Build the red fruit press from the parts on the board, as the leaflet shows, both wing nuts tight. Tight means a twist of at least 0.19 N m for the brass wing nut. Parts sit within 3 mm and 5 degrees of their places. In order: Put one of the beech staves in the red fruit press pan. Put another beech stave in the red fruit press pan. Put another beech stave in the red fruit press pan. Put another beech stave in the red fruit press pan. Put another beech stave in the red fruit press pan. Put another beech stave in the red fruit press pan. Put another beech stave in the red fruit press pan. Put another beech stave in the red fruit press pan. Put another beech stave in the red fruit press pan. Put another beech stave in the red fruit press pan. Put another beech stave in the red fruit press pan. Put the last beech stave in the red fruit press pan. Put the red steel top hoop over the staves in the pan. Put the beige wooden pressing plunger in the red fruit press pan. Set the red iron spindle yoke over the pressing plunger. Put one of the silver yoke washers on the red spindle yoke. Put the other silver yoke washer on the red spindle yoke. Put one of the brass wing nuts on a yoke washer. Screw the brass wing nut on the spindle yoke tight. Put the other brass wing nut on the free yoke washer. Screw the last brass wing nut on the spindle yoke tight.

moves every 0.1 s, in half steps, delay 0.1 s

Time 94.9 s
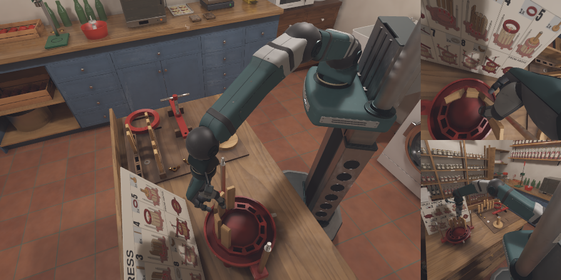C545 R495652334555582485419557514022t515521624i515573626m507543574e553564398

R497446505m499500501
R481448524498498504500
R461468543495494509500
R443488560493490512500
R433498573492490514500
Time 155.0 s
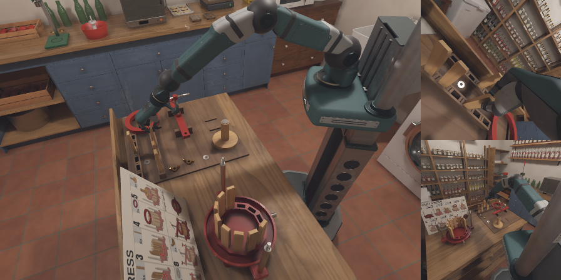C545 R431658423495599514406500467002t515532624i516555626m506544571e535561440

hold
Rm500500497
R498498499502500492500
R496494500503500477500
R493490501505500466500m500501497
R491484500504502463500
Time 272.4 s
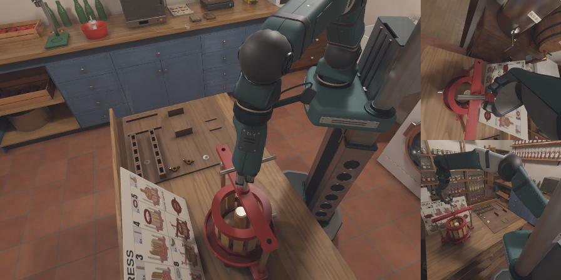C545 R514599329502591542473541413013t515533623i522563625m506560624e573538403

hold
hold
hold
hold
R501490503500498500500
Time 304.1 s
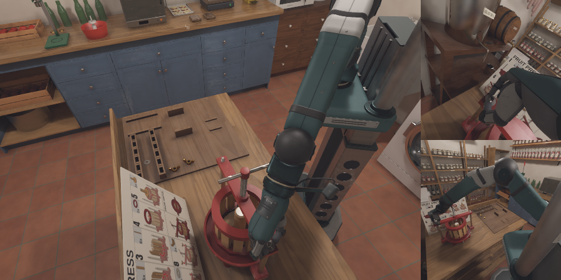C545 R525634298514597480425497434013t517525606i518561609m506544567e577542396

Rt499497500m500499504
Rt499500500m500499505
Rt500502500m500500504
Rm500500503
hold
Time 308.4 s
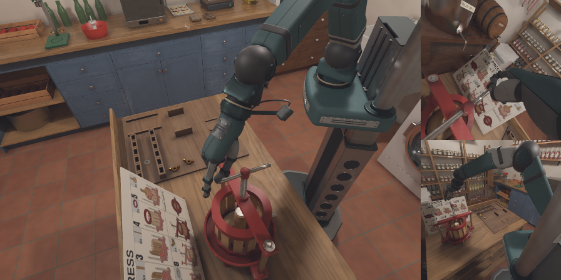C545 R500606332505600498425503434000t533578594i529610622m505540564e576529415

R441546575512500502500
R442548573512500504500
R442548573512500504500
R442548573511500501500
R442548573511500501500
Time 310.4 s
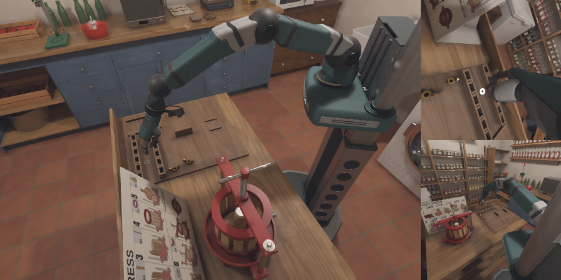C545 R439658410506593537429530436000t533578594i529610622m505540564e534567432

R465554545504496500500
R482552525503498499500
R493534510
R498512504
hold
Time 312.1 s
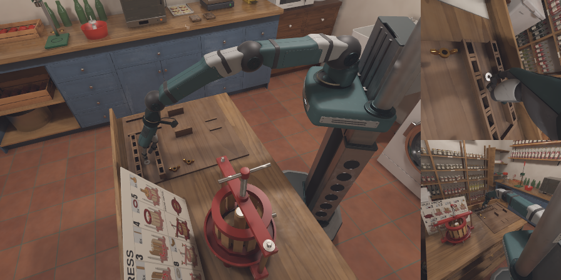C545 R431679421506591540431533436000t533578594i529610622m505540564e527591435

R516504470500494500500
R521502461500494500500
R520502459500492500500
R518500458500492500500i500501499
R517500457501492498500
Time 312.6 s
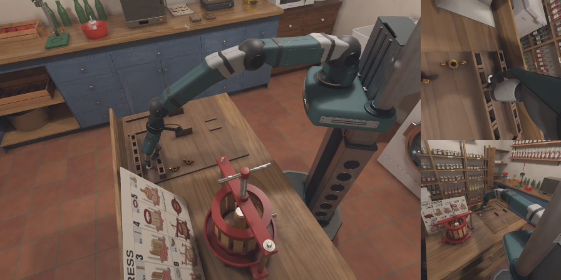C545 R435681412503591541434533432000t533578594i529609622m505540564e529587432

R515500456501492498500
R514500453500492500500
R515500456500494500500i501500500
R513500459500494500500
R511500463500494500500
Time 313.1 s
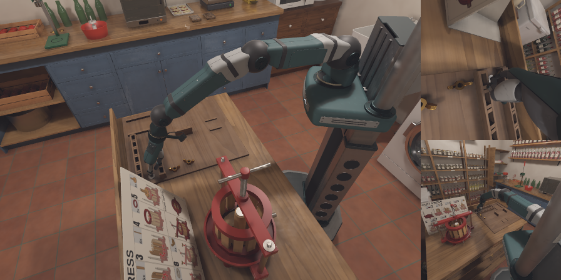C545 R439681400501591541439533428000t533578594i528610621m505540564e530586426

R508500472500496500500i500500501
R506500480500498500500
R505502487500498500500
R504502488500498500500
R504506488500498500500i501502499
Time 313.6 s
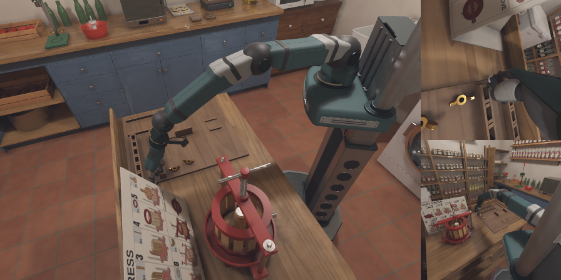C545 R441681394499591541442533425000t533578594i528609622m505540564e531586423

R504508488500498500500i501502499
R504510488
R503510490500498500500
R503510490501496498500
R504508488
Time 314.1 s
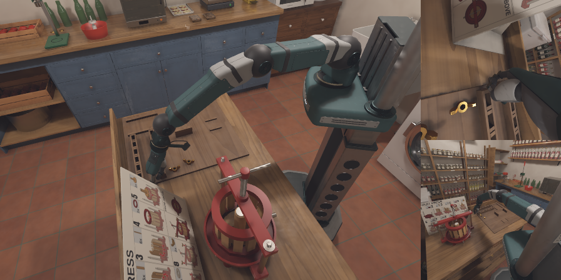C545 R442682390498592540443532424000t533578594i528609622m505540564e532587421

R504506488501498498500i502501499
R503502490500498500500
R503500495
hold
hold
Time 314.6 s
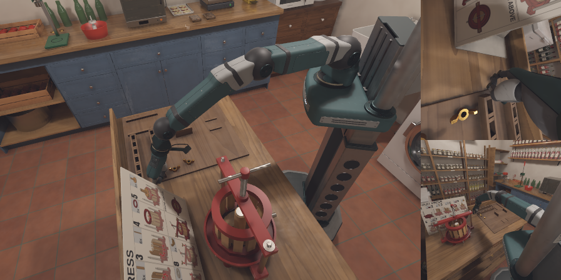C545 R443683387498591541445533423000t533578594i530610621m505540564e532589420

hold
R499484502i499500500
R499470502
R500468509
R498476517500502500500
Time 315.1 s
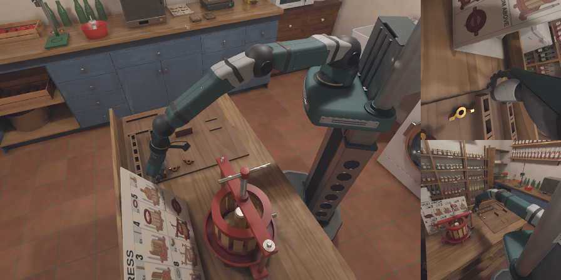C545 R443679387498591541445533423000t533578594i529611621m505540564e532586420

R494480524500504500500
R495486527500504500500
R498490517
hold
hold
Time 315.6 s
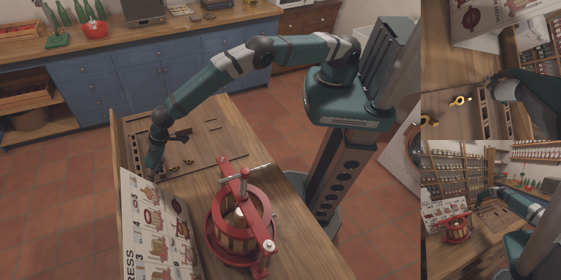C545 R442675392498591541443533425000t533578594i529611621m505540564e532581422

hold
hold
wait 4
R496516495
R493532492
R497536494
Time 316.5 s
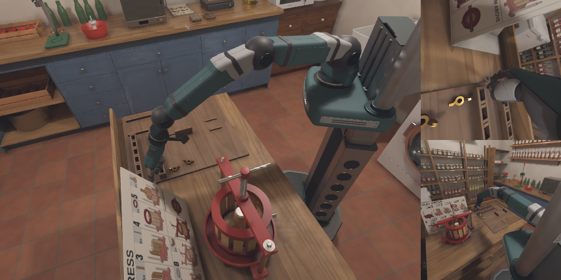C545 R442676392498591541443533425000t533578594i529611621m505540564e532583422

R499526497
R501514498
R500506496i500499501
R499504497
R501504498501498498500i500499501
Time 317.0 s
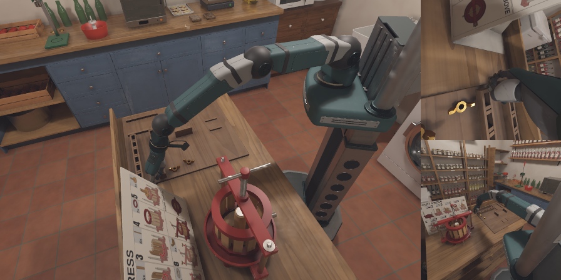C545 R441682390498591540443532425000t533578594i529611621m505540564e531589421

R503506499
R502508501i501500500
R502508501
R501510503i502501499
R503508499
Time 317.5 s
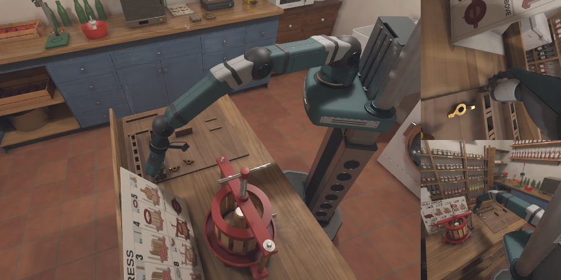C545 R441682389498591540443532424000t533578594i527609622m505540564e532589421

R505508496501498498500i502501499
R503504495
R504502493501498498500
R502502492i501500500
R502502492500496500500
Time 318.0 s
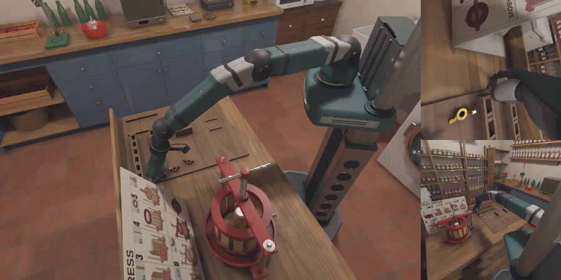C545 R442683387498591540444533424000t533578594i529609621m505540564e532590420

R503502495
hold
R500502500501500498500
R499502502
hold
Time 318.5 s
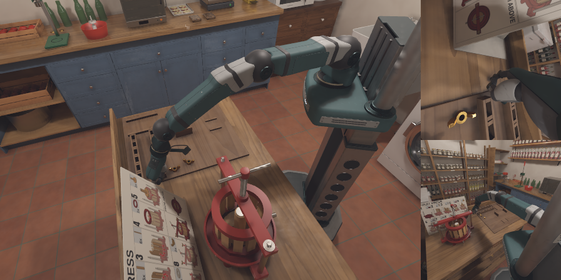C545 R442683386497591540445533423000t533578594i529608621m505540564e532591419

R501502503
Ri501501500
hold
Ri502502500
hold
R499500502i502503499
R499486502
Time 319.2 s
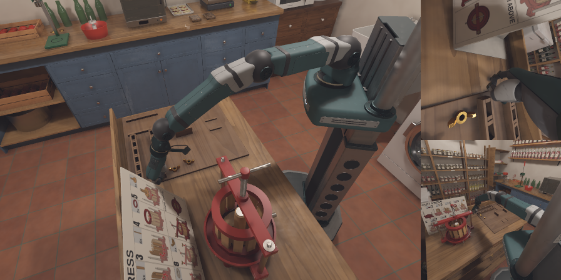C545 R442683386498591540445533423000t533578594i529609622m505540564e532590419

R500468504i501503499
R498464517500502500500i499500500
R494474528500504500500i499499500
R491484538500506500500i499498500
R490488540500506500500i499499500
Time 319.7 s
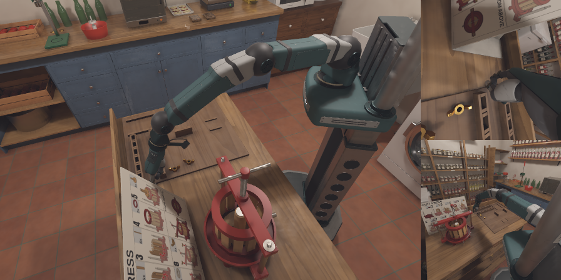C545 R442677389498591541444533424000t533578594i530611621m505540564e532585421

R495492527500504500500
hold
hold
R499500502
hold
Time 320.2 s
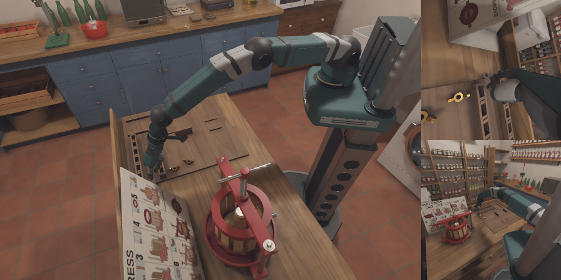C545 R441675394499591541442533426000t533578594i529610621m505540564e532582423

hold
hold
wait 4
R496510507500502500500
R492522514
R493526512500502500500
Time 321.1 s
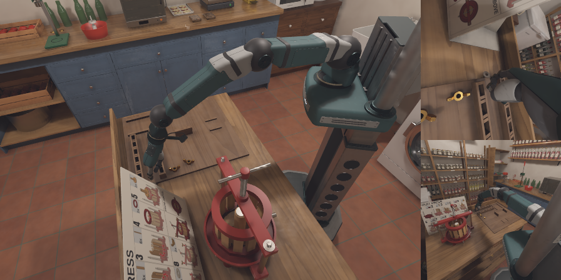C545 R440677396500591541441533426000t533578594i529610621m505540564e531583424

R498522504
R502512496
R503506495
R502502492500498500500
R503502490
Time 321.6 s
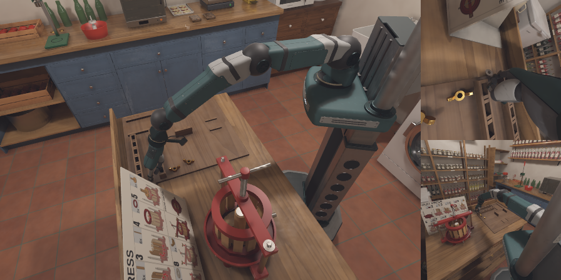C545 R440681396500591541441533426000t533578594i528610621m505540564e531587424

R502500492
R504500493i501501500
R504502493500498500500
R504502493
R502500492500498500500
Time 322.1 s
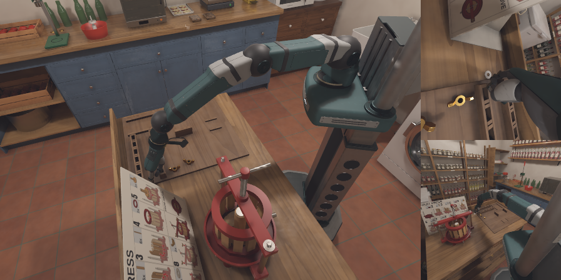C545 R440681393499591541442533425000t533578594i529610621m505540564e531587423

R503502490
R503504490501498498500
R504506488
R503506490500498500500
R501508494
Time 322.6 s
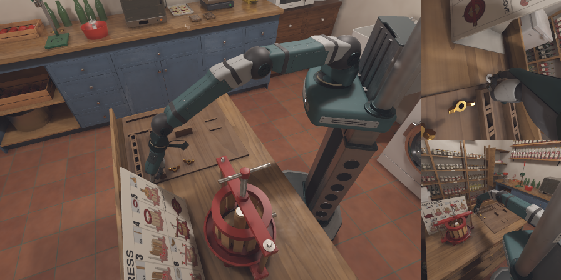C545 R441682391499591541443533425000t533578594i529610621m505540564e531589421

R500506496
R502504496
R502504496500498500500
R504504493
R503504490
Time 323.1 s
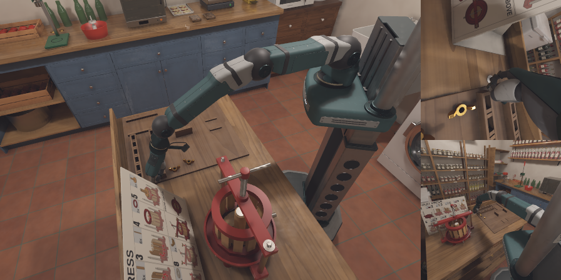C545 R441683389498591541444533424000t533578594i528609622m505540564e532590421

R503504490500498500500
R505504491i502501499
R504504493501498498500
R502502496
R503502499501498498500i502501499
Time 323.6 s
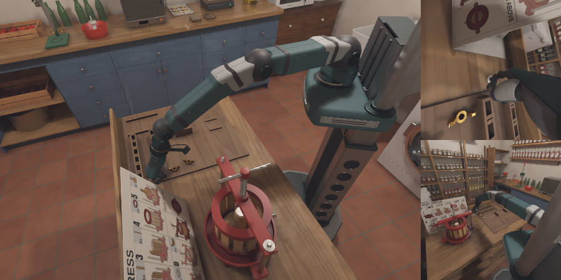C545 R442683386497592540445532423000t533578594i528609621m505540564e532590419

hold
Ri502500500
hold
Ri501499501
hold
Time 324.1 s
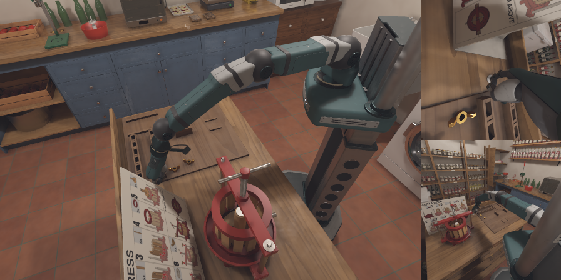C545 R442683386497591540445532423000t533578594i529610621m505540564e532590419

Ri501500500
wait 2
R500490504i500501500
R499470502
R499468502
hold
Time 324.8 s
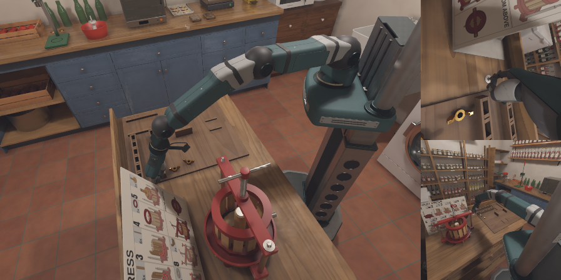C545 R442679386497591541445533423000t533578594i530611621m505540564e532588419

Ri499499500
hold
hold
Rt500497504i499500500
Rt498480520i495499502m501501502
Rt493454530i491498502m501501505
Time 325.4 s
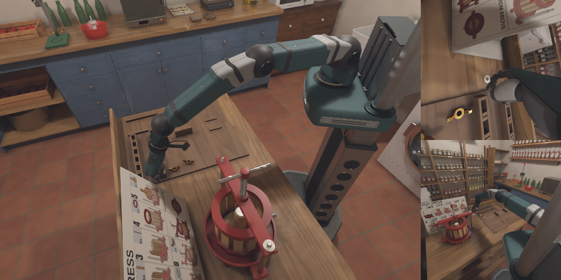C545 R442678386498591541445533423000t533577596i528610621m505540564e532586419

Rt487429527i492496502m501501507
Rt486433513i492496501m500503508
Rt491452502i494498501m500502505
Rt493474496m500502503
Rt496487496
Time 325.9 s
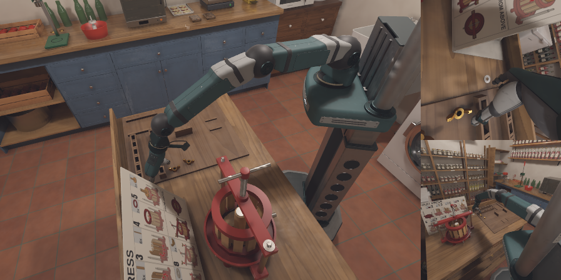C545 R442678386498591541445533423063t518497626i516607623m506543573e532586419

Rt497499499i500497501
R497500494495508502500t499513500i500488501
R491498486487520507500i500487501
R490498481482528508500t500511501i500488499
R490498481482528508500t500504499i500490489
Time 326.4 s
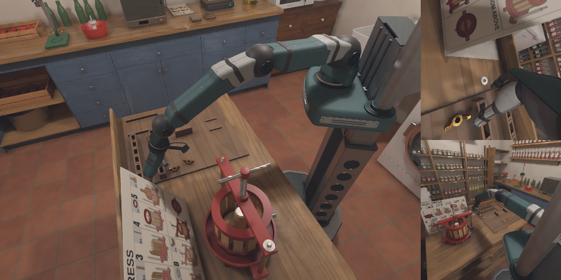C545 R441678384499594535437527427050t515502627i515592626m506543574e533586419

R490500481480528507500t500500497i501488482
R490500481480528507500t501504493i501490484
R490500481480526507500t501510486i501491491
R492500482478526507500t500511484i500497498
R490502481478526507500t500511487i500496500
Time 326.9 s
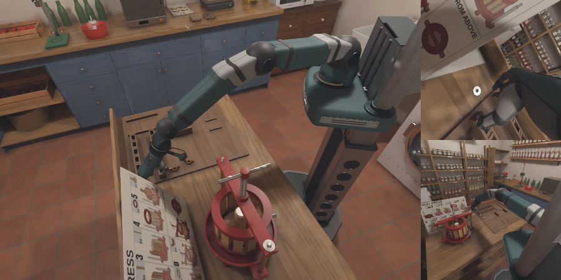C545 R438678378499598518419510443033t516511616i516575608m506543574e533584419

R490506481477526506500t499502499i500499500
R492520485479522505500t500500502i501495499m500500499
R495536488486514504500t500503499i500499500m500500501
R498534495492508502500t500502496m500500499
Rt500503496i500500499m500500497
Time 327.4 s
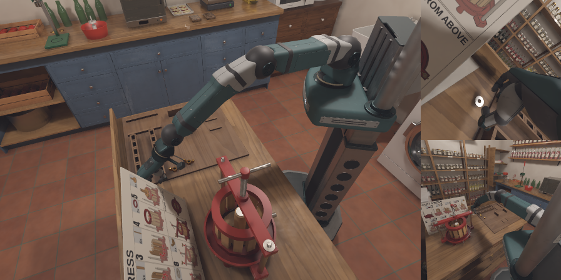C545 R436684373497600501409498459024t516518609i517572607m506543574e533587418

R500502500t500500498i500501500m500500499
Ri500499500m500500501
Rt500503500i500497500m500500499
Rt501503500m500500497
hold
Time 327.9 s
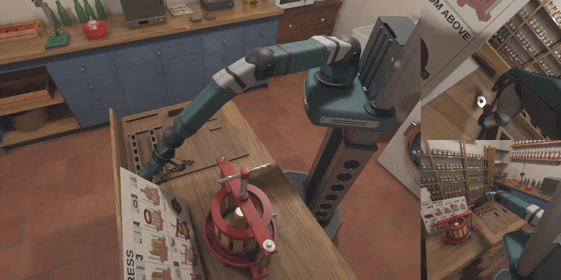C545 R436685373497600500409497460021t516521606i517570607m506544572e533588418

Rt501500500i500503500m500500503
hold
hold
R500508500
R503520499
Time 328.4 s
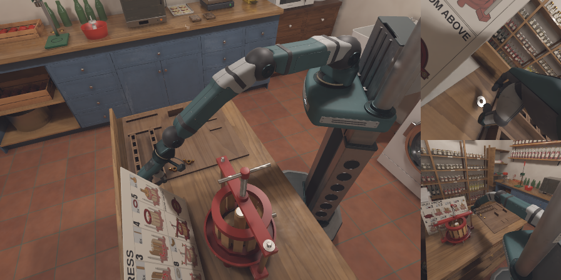C545 R436685373497600500409497460021t517522606i517572607m506543574e533588418

R504528497
R504530497
R503526499
R502522501
R500516500
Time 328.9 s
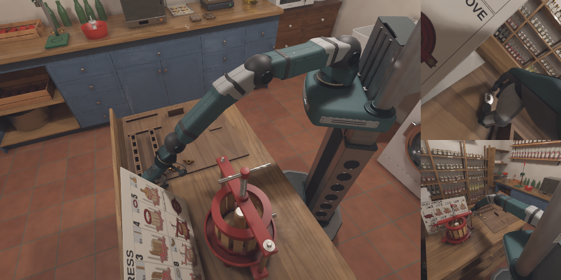C545 R437692373497600500409497459022t517522606i517573607m506544574e533593417

R500508500
R500506500
hold
hold
Rt500499501
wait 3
Rt500500502
R501506503
hold
Rt499499501
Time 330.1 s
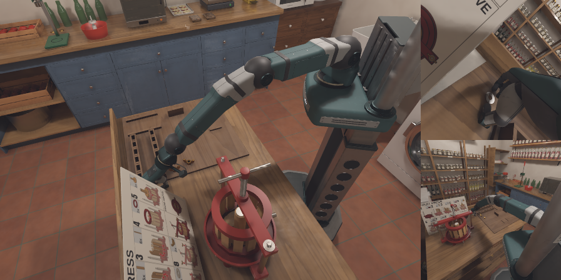C545 R437693373497600500409497459022t517522606i517573607m506544574e533595417

R499508502
hold
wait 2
Rt500505500i500496500
Ri500496501
Ri500496501
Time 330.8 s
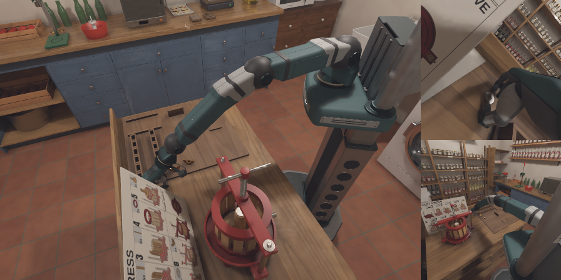C545 R437693373497600500409497460021t517521606i517572607m506544574e532595417

R500506500i500496500
Ri501495500
Rt500497500i501495500
Ri501495500
Ri501495500
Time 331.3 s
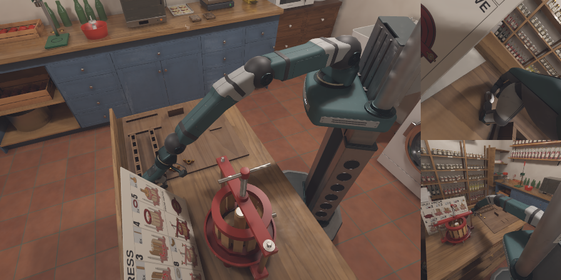C545 R437693373497600500409497460014t517525606i518565608m506544574e532595417

Ri500495501
Ri500496501
Ri500495500
Ri501495500
Rt500501500i500499499
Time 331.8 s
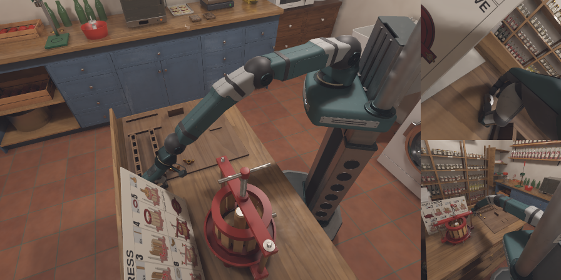C545 R436693373497600500409497460014t517523606i518559608m506543574e532595417

Rt500504499i500498498m500500497
hold
Ri501496499m500500497
Rm500500497
hold
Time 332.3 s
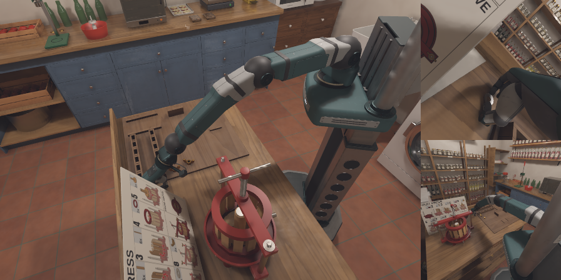C545 R437693373497600500409497459013t517524606i518560608m506544571e532595417

Rm500500497
R500502500
R500496500t499502499m500500497
R500488500
R499480502
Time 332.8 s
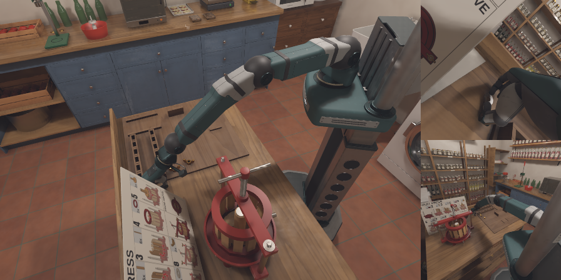C545 R437692373497600500409497460013t518524606i519560609m506544567e533594417

R501478503i500495497m500501498
R502482501
R500472500
R503452499t500503499i501495498
R514434499501498498500
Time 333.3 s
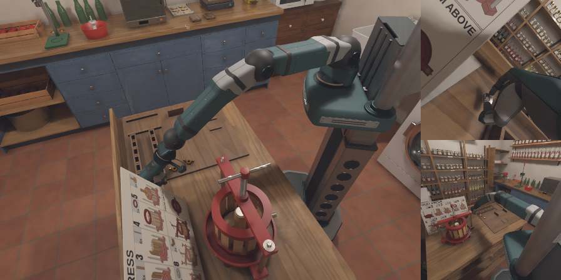C545 R437685373497600500409497459013t517524606i518559608m506545565e533589418

R530424496
R543418491500496500500
R556418489500494500500
R564420487501494498500
R568424487501494498500
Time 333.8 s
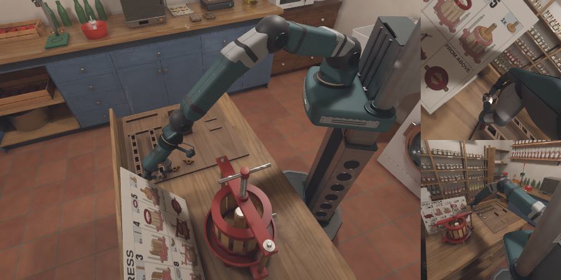C545 R447664371496600500410497456012t517525607i518559609m506545565e539566418

R574430485501492498500
R577434484501492498500
R579434484501492498500
R579436484501492498500
R579438484501490498500
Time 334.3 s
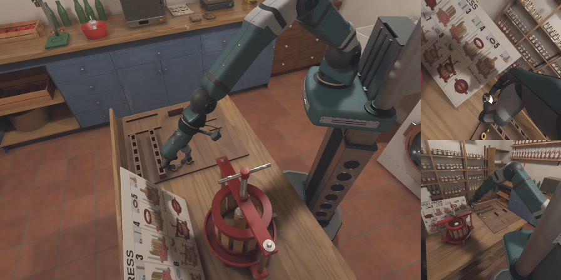C545 R467646368496600500413497450012t517525607i518559609m506545565e553544419

R582438483501490498500
R582438483501490498500
R583438481501490498500
R580440482501490498500
R577444483501490498500
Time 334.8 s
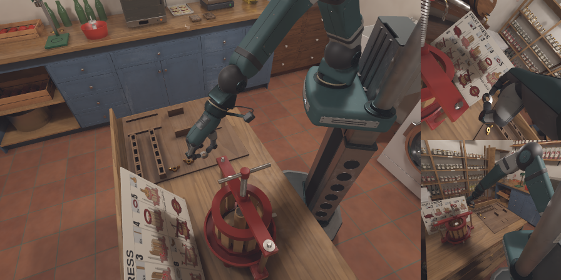C545 R489629364496600500418497442012t518525607i518559609m506545565e570528424

R565468485501490498500
R540506490
R518524492
R506516494
hold
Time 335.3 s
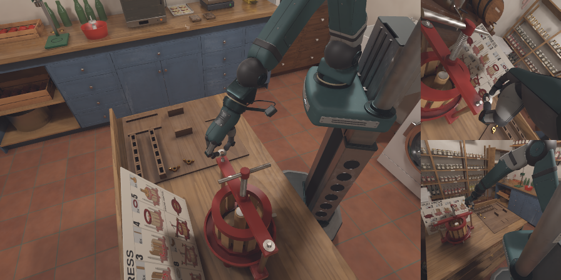C545 R500626361497600500422497438012t518525607i518559609m506545565e579523426

R503500499500500500500
R502500501
hold
hold
Rt498502498
hold
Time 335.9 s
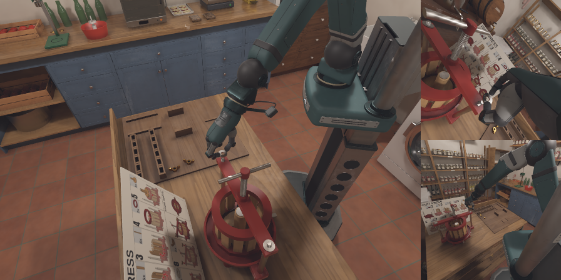C545 R501626361497600499422497438012t518525607i518559609m506545565e579523426

hold
hold
hold
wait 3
R500508500
R500516500
